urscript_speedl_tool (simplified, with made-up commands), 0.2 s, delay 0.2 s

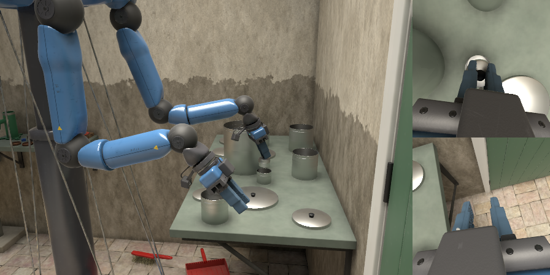R 79 414 815, 65 74 -16, -24 0 -97, 30. L 223 464 1339, 39 92 9, 23 0 -97, 16. Base. Camera 584, -1 28 96, 100 3 0

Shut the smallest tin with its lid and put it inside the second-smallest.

right: speedl(in_tool([0.000, 0.000, 0.000, 0.00, 0.00, 0.00]), a=5)
right: rq_move(175)
left: speedl(in_tool([-0.029, 0.001, 0.068, 0.01, 0.03, 0.00]), a=5)
left: rq_move(254)
set_base([0.000, 0.000, 0.00])
